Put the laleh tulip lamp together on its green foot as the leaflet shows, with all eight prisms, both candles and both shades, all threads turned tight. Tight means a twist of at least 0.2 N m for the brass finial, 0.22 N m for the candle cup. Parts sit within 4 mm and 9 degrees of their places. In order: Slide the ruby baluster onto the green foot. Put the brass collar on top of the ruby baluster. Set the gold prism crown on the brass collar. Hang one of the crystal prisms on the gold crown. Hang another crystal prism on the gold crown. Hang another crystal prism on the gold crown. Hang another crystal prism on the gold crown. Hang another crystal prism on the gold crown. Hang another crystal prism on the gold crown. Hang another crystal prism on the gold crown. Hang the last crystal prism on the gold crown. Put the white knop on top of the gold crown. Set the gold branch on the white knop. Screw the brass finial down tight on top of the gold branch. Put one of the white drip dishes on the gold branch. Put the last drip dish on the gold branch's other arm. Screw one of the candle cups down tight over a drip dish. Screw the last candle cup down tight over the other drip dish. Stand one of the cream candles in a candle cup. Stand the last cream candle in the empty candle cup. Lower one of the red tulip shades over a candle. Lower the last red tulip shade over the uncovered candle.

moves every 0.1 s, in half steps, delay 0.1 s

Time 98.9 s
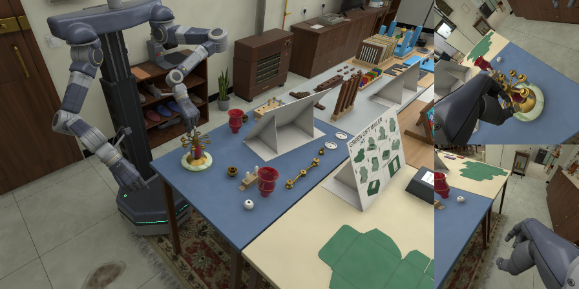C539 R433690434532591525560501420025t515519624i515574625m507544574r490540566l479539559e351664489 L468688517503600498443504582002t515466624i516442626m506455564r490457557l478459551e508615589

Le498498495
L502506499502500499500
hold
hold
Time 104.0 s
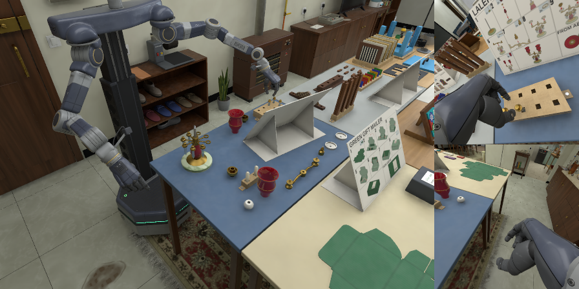C539 R433689434532591525560501420025t515519624i515574625m507544574r490540566l479539559e351663489 L579697623500600500416500554013t515473624i515434626m507456574r490460566l479461559e498621663

L509502500
hold
L508502499
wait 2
L507524501
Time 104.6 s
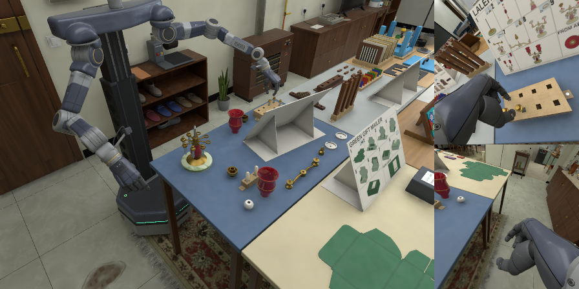C539 R433689434532591525560501420025t515519624i515574625m507544574r490540566l479539559e351663489 L579697623500600500416500554013t515473624i515434626m507456574r490460566l479461559e498621663

L507546501
L509552500
L511548500
L508532499
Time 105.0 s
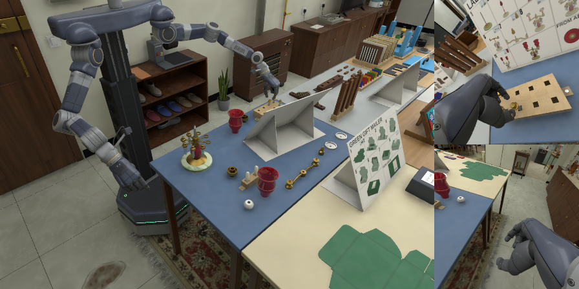C539 R433689434532591525560501420025t515519624i515574625m507544574r490540566l479539559e351663489 L579704623500600500416500554013t515473624i515434626m507456574r490460566l479461559e498626662

hold
hold
hold
L509504500
Lt500492500i500506499
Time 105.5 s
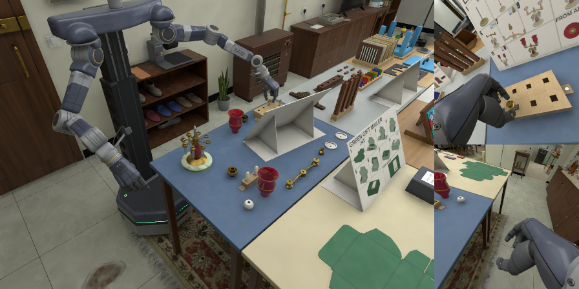C539 R433689434532591525560501420025t515519624i515574625m507544574r490540566l479539559e351663489 L579707623500600500416500554013t515473624i515434626m507456574r490460566l479461559e498629661

L511504500500502500500t500491500
Lt500496500i500506500
Lt500496500i500504500
Lt500501500i500504500
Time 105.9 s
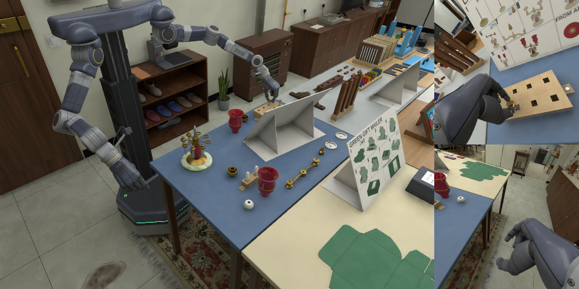C539 R433689434532591525560501420025t515519624i515574625m507544574r490540566l479539559e351663489 L579707623500600500416500555004t515466624i515439626m507456574r490460566l479461559e498629661

Lt501495498i501504498m500500499r500500499
Lt501489496i502510496m500500497r500500497l500499498
Lt502483494i503513494l501500497
Li502513495m500500497r500500497l501500497
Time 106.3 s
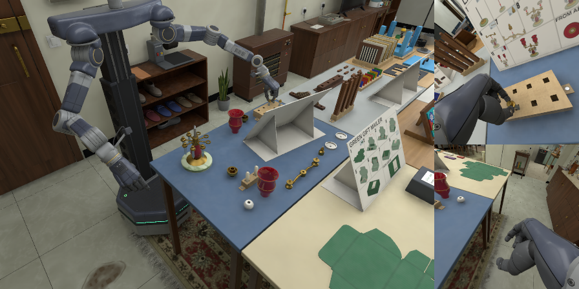C539 R433689434532591525560501420025t515519624i515574625m507544574r490540566l479539559e351663489 L579707623500600500416500555001t515465624i516441625m507456573r490460564l479461558e498629661

L507500501m500500497r500500497l501499498
L506486499t501486495m500500497l500500498e467462554
L508462499m500500497r500500497l500500498e465446559
L505448496m500500497l500500498e465436559
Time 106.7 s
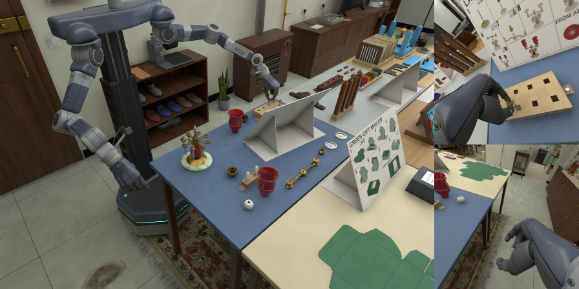C539 R433689434531592525560501420025t515519624i515574625m507544574r490540566l479539559e351664489 L579705623500600500416500555001t515464623i516442624m507456569r491460561l479460555e498627661

L499444492m500500497r499500497l500499498
L486444473
L467448447t502486496m500500497r500499498l500499498
L454452426e465398540
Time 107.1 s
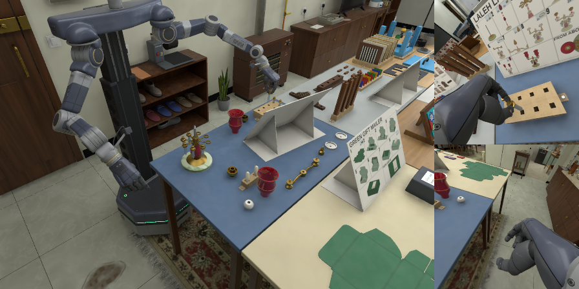C539 R433689434532592525560501420025t515519624i515574625m507544574r490540566l479539559e351664489 L576691619500600500416500555001t515464623i516442624m507456566r490460558l479460553e498617664

L445460417500500500500e469388525
L442468414t502486495m500499498r499499499l500499499e471390513
L442470414498498501500e473398503
L441470412e469426514
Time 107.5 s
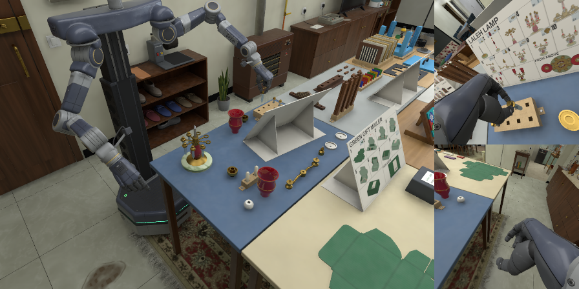C539 R433689434532591525560501420025t515519624i515574625m507544574r490540566l479539559e351664489 L562682601501600501416500555001t515464624i516442624m507455563r490459557l478459551e500599661

L441470412498500501500r500499499e469466529
L446470413e474478529
L446472413e480488524
L443476412e488492516
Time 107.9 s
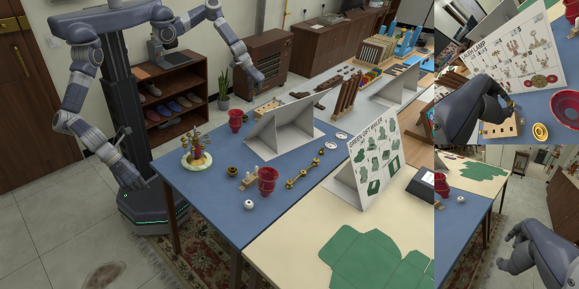C539 R433689434532591525560501420025t515519624i515574625m507544574r490540566l479539559e351663489 L548675582501600500416501554001t515464624i516441624m507455563r490458556l478458551e502594656

L442478410499500498500e495482502
L442482410e501490493
L442484410e507504486
L442488410e510498474
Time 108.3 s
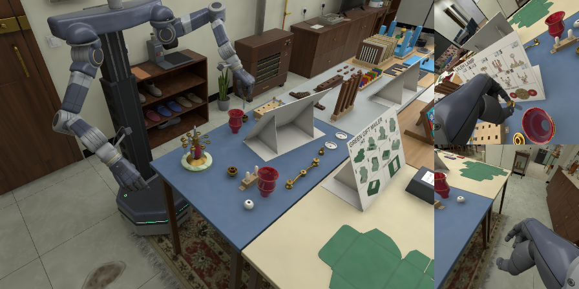C539 R433689434532591525560501420025t515519624i515574625m507544574r490540566l479539559e351664489 L533670562502600500416502554001t515464624i516441624m507455563r490458556l478458551e507597647

L439492409e512486458
L437496408e511484447
L438496405e509484437
L438500405500500500500e506486430
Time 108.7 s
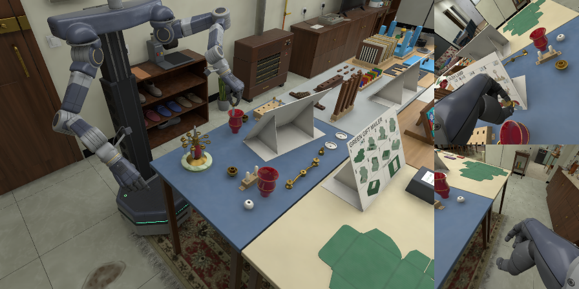C539 R433689434532591525560501420025t515519624i515574625m507544574r490540566l479539559e351664489 L520668545502600500416502554001t515464624i516441624m507455563r490458556l478458551e512600630

L437502408e499488419
L437502408e492488414
L436504406e484486411
L437508408e479490413
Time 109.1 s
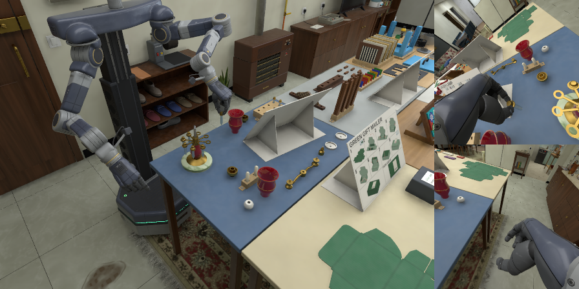C539 R433689434532591525560501420025t515519624i515574625m507544574r490540566l479539559e351663489 L506668525503600500416502554001t515464624i516441624m507455563r490458556l478458551e513602607

L438512411500500500500e474496417
L450516428t503486495i502512496e475496434
L470524452e483496462
L487524475e490488483
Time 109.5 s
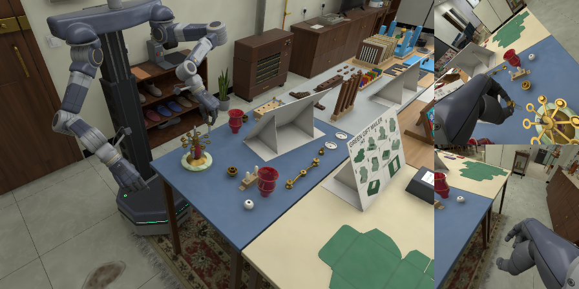C539 R433689434532591525560501420025t515519624i515574625m507544574r490540566l479539559e351663489 L491671506503600500416503554001t515464624i516441625m507455563r490458556l478458551e507605587

Le497480499
L502504495498500501500
hold
hold
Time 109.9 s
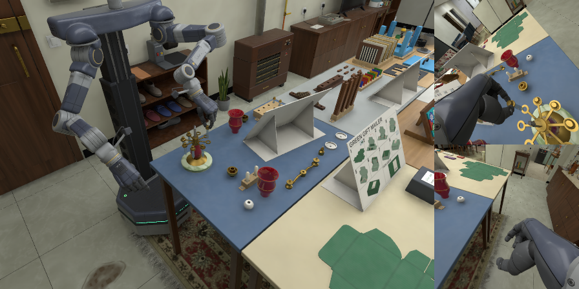C539 R433689434532591525560501420025t515519624i515574625m507544574r490540566l479539559e351664489 L490672505503600499416503554001t516464624i516441625m507455563r490458556l478458551e505606584

L504518494
L503530492
L503534492
L502538495
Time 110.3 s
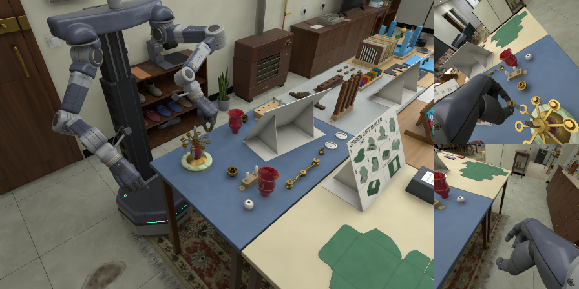C539 R433689434532591525560501420025t515519624i515574625m507544574r490540566l479539559e351664489 L490676504503600499416503554001t516464624i516441625m507455563r490458556l478458551e505608583

L500550496
L502558495e502506499
L502554495
L503544497500500500500
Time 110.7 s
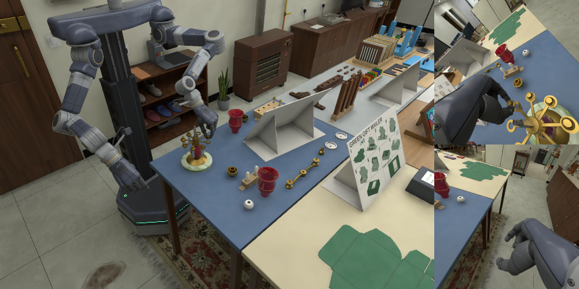C539 R433690434532591525560501420025t515519624i515574625m507544574r490540566l479539559e351664489 L490687504503600499416503554001t516464624i516441625m507455563r490458556l478458551e505614582

L503526497
hold
hold
hold
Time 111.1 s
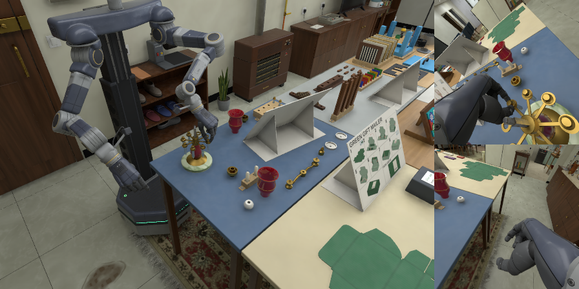C539 R433689434532591525560501420025t515519624i515574625m507544574r490540566l479539559e351664489 L490691504504600499416504554001t516464624i516441625m507455563r490458556l478458551e504617581

hold
L502506495
L501506493
hold
hold
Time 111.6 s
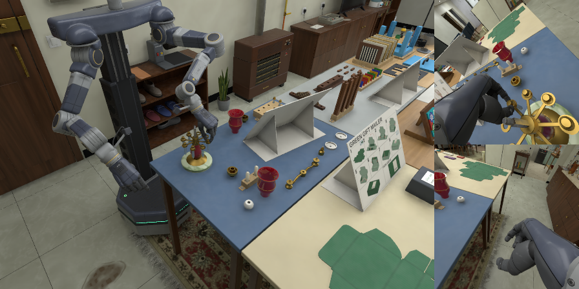C539 R433689434532591525560501420025t515519624i515574625m507544574r490540566l479539559e351664489 L490691504504600499416504554001t516464624i516441625m507455563r490458556l478458551e504617581

hold
Lt500493498i501507498
Lt500501500i500501500
Lt500502500i500499500
L503502497t500503500i500497500
L503492497t501503500i500496500
L503480497t500503500
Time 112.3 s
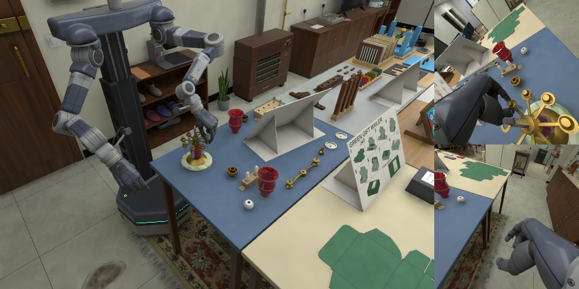C539 R433689434532591525560501420025t515519624i515574625m507544574r490540566l479539559e351664489 L490690504504600499416504554005t516467624i516439625m507455563r490458556l478458551e504617581

L505468502500498500500t500504500i500497500m500502503r500500503l500501503e512456517
Re474512529 L514460511500496500500t499504500m500501504r500501504e513450525
L534468533501494502500i499498500m500501508r500503504l501502506e524452548
L555480554501490502500m500500504r500501505e533458573
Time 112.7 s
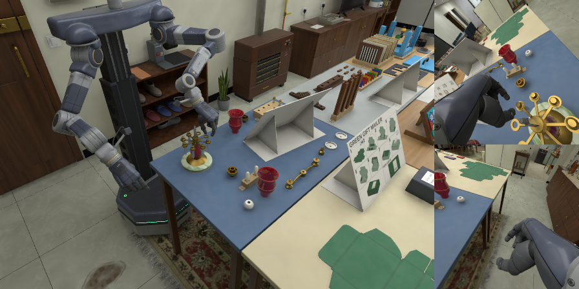C539 R433689434532591525560501420025t515519624i515574625m507544574r490540566l479539559e351664489 L492682507504600499415504553011t515471624i516435625m507456566r490458559l478459554e505612583

Re468514527 L568494568501488502500l500500503e532464586
L572504573501488502500m499500502r500500504l500500502e528468593
L573512575502488504500m499499503r500500502l500500502e523474601
L572512573501488502500r500500502e517472602
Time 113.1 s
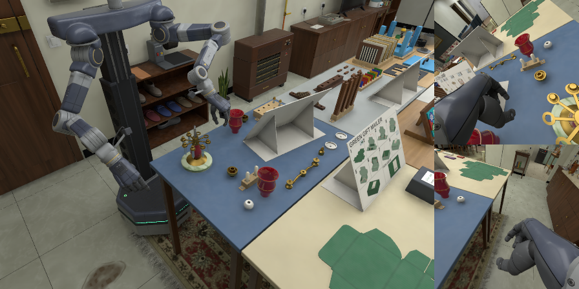C539 R433689434532591525560501420025t515519624i515574625m507544574r490540566l479539559e351664489 L507680523503600499411504545012t515472624i515434625m506456570r490460564l478460558e511609599

L573516575501488502500m500500502e510474601
L575512574501486502500m500500502r500500501e505472605
L573514575501486502500e499474606
L575516574501488502500m500500502e492474600
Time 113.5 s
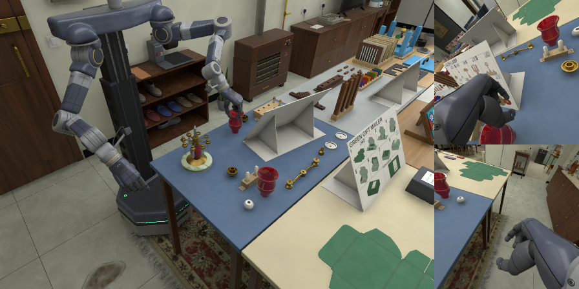C539 R433689434532591525560501420025t515519624i515574625m507544574r490540566l479539559e351664489 L520682538503600499407503537012t515472624i515434625m506456572r490459565l478460559e514607616

L577514575501488502500e487472602
L577514575500488500500e481474600
L576514576500488500500e477474596
L576514576501486502500e473476597
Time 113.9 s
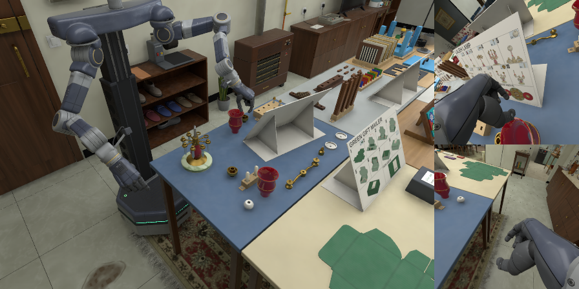C539 R433689434532591525560501420025t515519624i515574625m507544574r490540566l479539559e351664489 L538685558502600500404502527012t515472624i515434625m506456574r490460566l478460559e513606631

L576514576501486502500e470476595
L577516575500488500500e468476589
L578514577500488500500e466478585
L578512577500488500500e465478579
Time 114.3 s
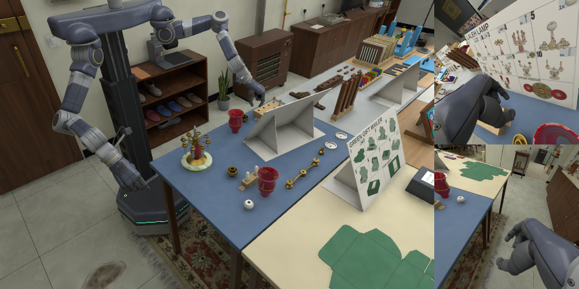C539 R433689434532591525560501420025t515519624i515574625m507544574r490540566l479539559e351664489 L553687576501600500402501518012t515472624i515434625m506456574r490460566l478460559e510606642

L578514577500486500500e466478572
L579514579501486502500e466482570
L579512579500488500500e468484565
L581512578500488500500e467484563
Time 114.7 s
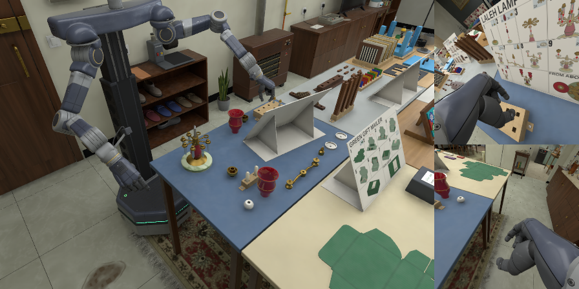C539 R433689434532591525560501420025t515519624i515574625m507544574r490540566l479539559e351664489 L569690593500600500400500508012t515472624i515434625m506456574r490460566l478460559e508608648

L580514576500488500500e472488554
L581516578500486500500e473496552
L582518575500486500500e477502546
L578520570499488498500e482504539
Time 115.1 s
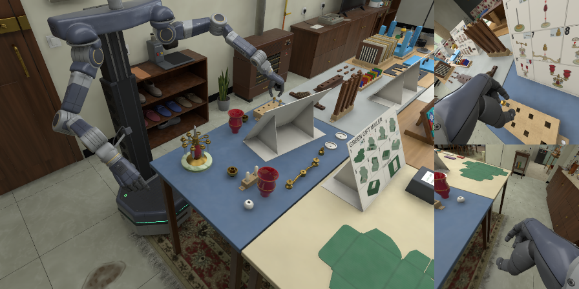C539 R433689434532591525560501420025t515519624i515574625m507544574r490540566l479539559e351664489 L585693611500600500400500498012t515472624i515434625m506456574r490460566l478460559e507612650

L564524555499490498500
L546526534
L531516515501496497500
L520506504
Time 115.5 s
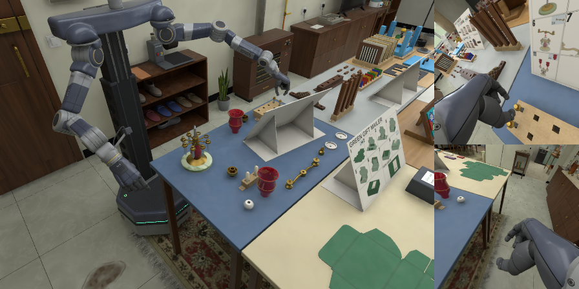C539 R433689434532592525560501420025t515519624i515574625m507544574r490540566l479539559e351664489 L594697622500600500400500492012t515472624i515434625m506456574r490460566l478460559e508620647

hold
hold
hold
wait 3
L513500499
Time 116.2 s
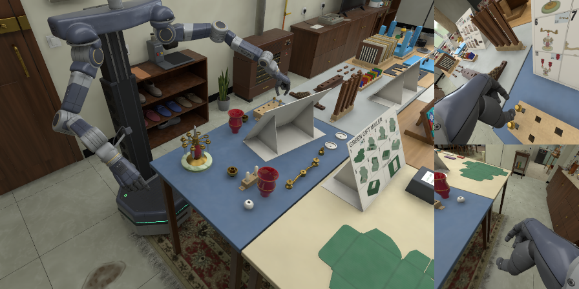C539 R433689434532591525560501420025t515519624i515574625m507544574r490540566l479539559e351664489 L595698622500600500400500491012t515472624i515434625m506456574r490460566l478460559e508620646

hold
hold
hold
L514524498
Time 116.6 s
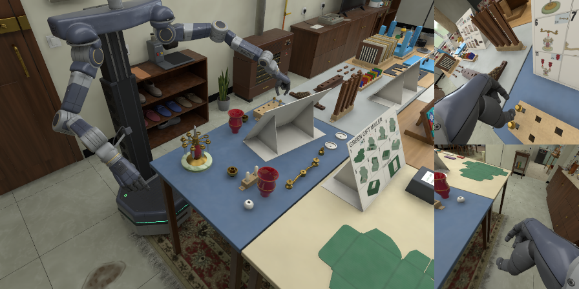C539 R433689434532591525560501420025t515519624i515574625m507544574r490540566l479539559e351664489 L595697622501600500400501491012t515472624i515434625m506456574r490460566l478460559e508620646

L514544498501502502500
L514550496
L516544497
L517530499
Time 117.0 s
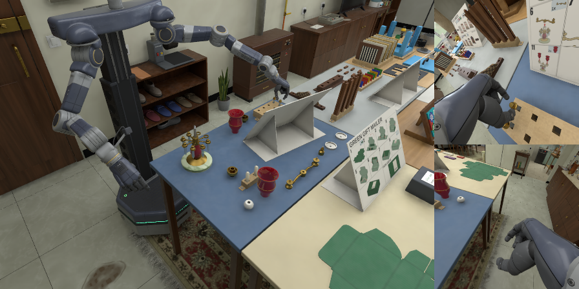C539 R433689434532591525560501420025t515519624i515574625m507544574r490540566l479539559e351664489 L594705622499600500400499492012t515472624i515434625m506456574r490460566l478460559e508625644

hold
hold
hold
Lt500493500i501507500
L516502497t500499500i500502500
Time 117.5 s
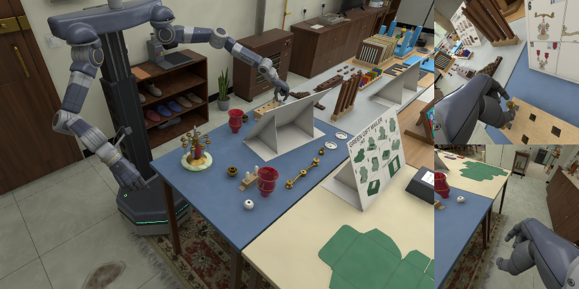C539 R433689434532591525560501420025t515519624i515574625m507544574r490540566l479539559e351664489 L595707622500600500400500492012t515472624i515434625m506456574r490460566l478460559e508627643

Lt501493499i501507499m500500498r500500499l501500499
Lt500497500i500504500m500501500r500500501l501501500
Lt500498501
Lt500503501i500499501m500500501r500500501
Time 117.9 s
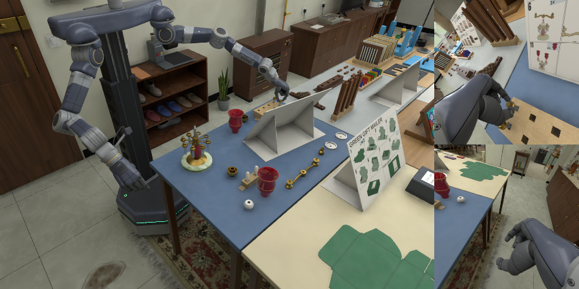C539 R433689434532591525560501420025t515519624i515574625m507544574r490540566l479539559e351664489 L595707622500600500400500492003t515467624i516440625m506457574r490460566l479461559e508627643

L515504500t501496498i501504498m500500499r500500499
L515504500t501488496i502511496m500500497r500500497l500500498
L515502500t501485495i502515495
L515494500i502513496m500500497r500500497l501500497
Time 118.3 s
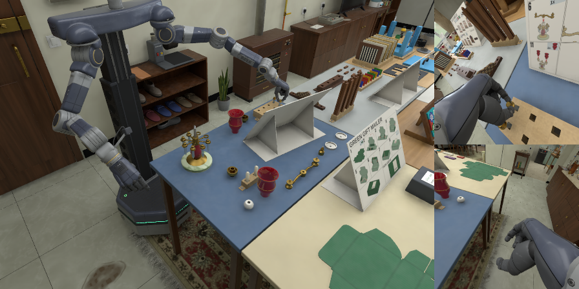C539 R433689434532591525560501420025t515519624i515574625m507544574r490540566l479539559e351664489 L595707622500600500400500492001t516466623i516442625m506457572r490460565l479461558e508627643

L514474498m500500497r500500497e483444565
L514456498t501486496i502513495m500500497r500500497l501499497e479432571
L509446496498502501500m500500497r500500497e475432577
L500444489498506501500m500500497r500500497l500500498e473426578
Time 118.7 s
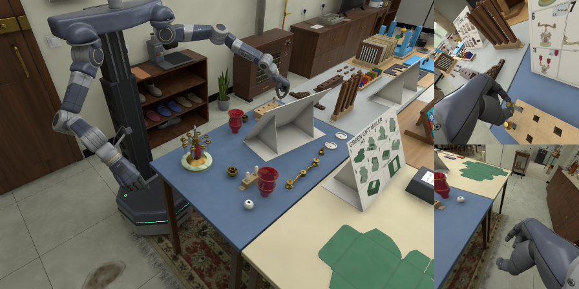C539 R433689434532591525560501420025t515519624i515574625m507544574r490540566l479539559e351664489 L595700622500600500400500492001t515465624i516443625m506457569r490460561l480461555e508623645

L478444470500510500500t502485495i503514495m500500497l500500498
L451450450500514500500m500500497r500499497l500500498
L435458439500516500500m500500497l500499498
L430464433500518500500e456420568
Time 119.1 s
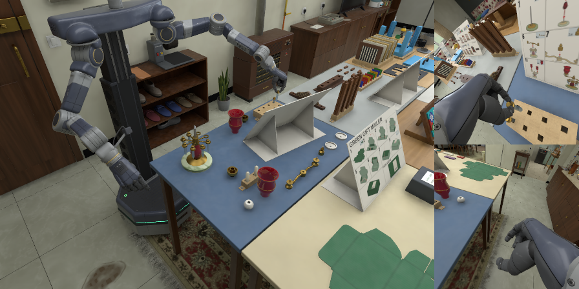C539 R433689434532591525560501420025t515519624i515574625m507544574r490540566l479539559e351663489 L586688614500600500400500501001t515465624i517443625m507457565r490460558l479460552e506612651

L429470429499518503500e456424559
L429472429499518503500m500499499r499499499l500499499e459434551
L429472429498518501500e458438549
L429472429500518500500e462446543
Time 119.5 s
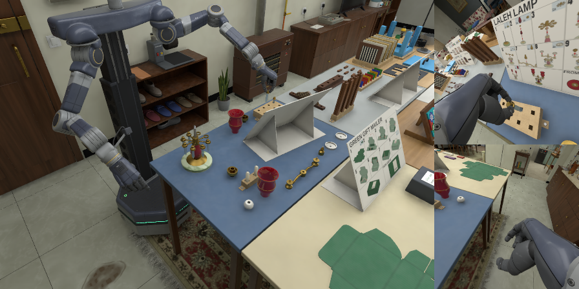C539 R433689434532591525560501420025t515519624i515574625m507544574r490540566l479539559e351664489 L568680599501600500401501514001t515465624i518443625m507456563r490459557l479459551e504602655

L429472429500518500500t503485495r500498499l500499500e464448538
L428474427498518501500e466448533
L428478427498518501500e470468535
L429480429500518500500e475488537
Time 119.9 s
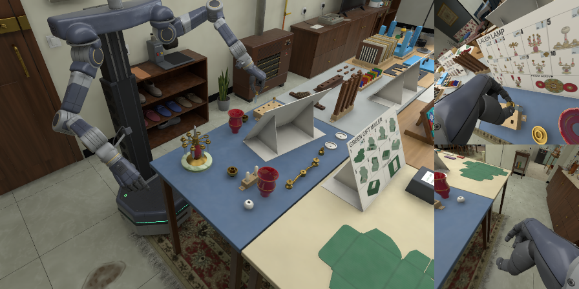C539 R433689434532591525560501420025t515519624i515574625m507544574r490540566l479539559e351664489 L550674584501600500404501528001t515465624i518443625m507456563r490457556l478458551e503595654

L429480429500518500500e481484526
L426484428498518501500e486474513
L425488426499518503500e492478506
L425490426501518502500e499502503
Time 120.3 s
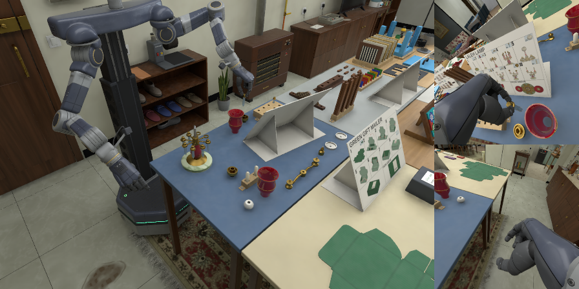C539 R433689434532591525560501420025t515519624i515574625m507544574r490540566l479539559e351663489 L533669568501600499409502541001t515465624i518443625m507456563r490457556l478458551e506596649

L425494426500516500500
L425496426498516501500t504485495
L423498427498518501500e507486466
L423500425498518501500e508486455
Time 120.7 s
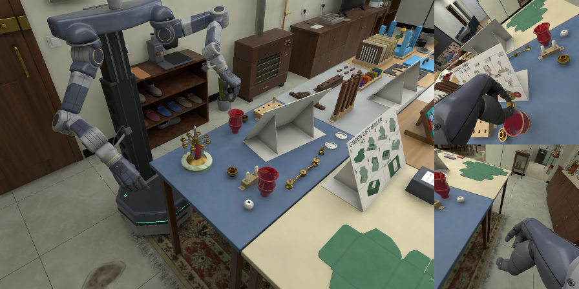C539 R433689434532591525560501420025t515519624i515574625m507544574r490540566l479539559e351664489 L515667553502600499415502552001t516465624i518443625m507456563r490457556l478458551e510600639

L423502425498518501500e508488448
L423502425498518501500e504490435
L421504426501518502500e502492427
L423506427501518502500e495490421
